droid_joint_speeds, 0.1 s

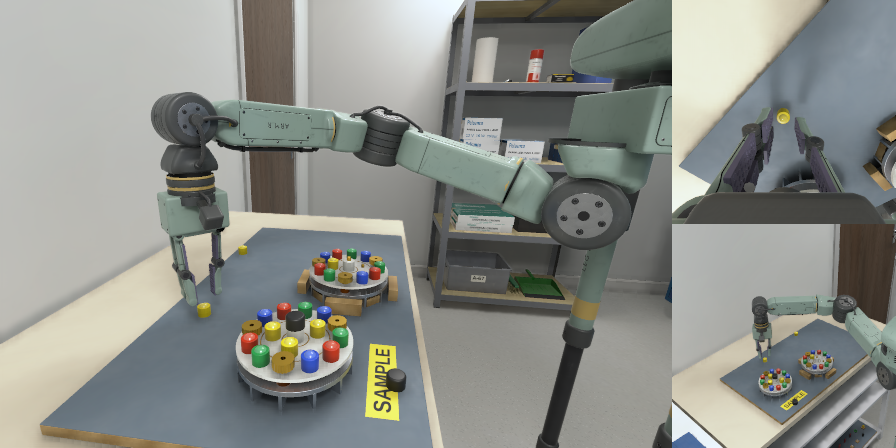R joints 25 106 -91 75 -75 94 -86, 810 134 65, -1 -1 -100, -69 -72 1, 28. Torso joints 618. Base. Camera 542 596 315, 13 -95 -28, -99 -14 2

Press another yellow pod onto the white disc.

[0.02, -0.03, -0.01, 0.05, -0.02, -0.03, 0.02, 0.77, 0.000, 0.000, 0.000, 0.00]
